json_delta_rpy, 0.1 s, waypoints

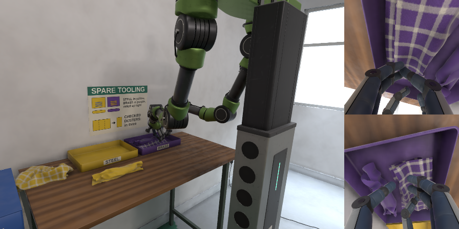R 633 -114 908, 5 25 -97, -99 10 -2, 22, tips 0 -20 145, 12 19 146, -12 19 147. L 594 -52 892, -11 -37 -92, 99 7 -15, 0, tips 0 5 144, 12 -3 146, -12 -3 146. Base. Camera -430 777 1344, 73 -66 -21, -66 -75 4

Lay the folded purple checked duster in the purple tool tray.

{"right": {"position": {"x": 1.8, "y": 0.1, "z": -0.1}, "rotation": {"roll": -0.6, "pitch": 0.0, "yaw": 0.0}, "thumb": {"thumb_x": 0.0, "thumb_y": 0.1, "thumb_z": 0.0}, "index": {"index_x": 0.0, "index_y": 0.1, "index_z": -0.1}, "middle": {"middle_x": 0.0, "middle_y": 0.1, "middle_z": -0.1}}, "left": {"position": {"x": -1.6, "y": -3.0, "z": -18.6}, "rotation": {"roll": -0.1, "pitch": 0.0, "yaw": 0.1}, "thumb": {"thumb_x": 0.0, "thumb_y": -0.2, "thumb_z": -0.1}, "index": {"index_x": 0.0, "index_y": 0.8, "index_z": -0.5}, "middle": {"middle_x": 0.0, "middle_y": 0.5, "middle_z": -0.7}}, "base": {"forward": -0.2, "left": 0.0, "turn_left": 0.0}}
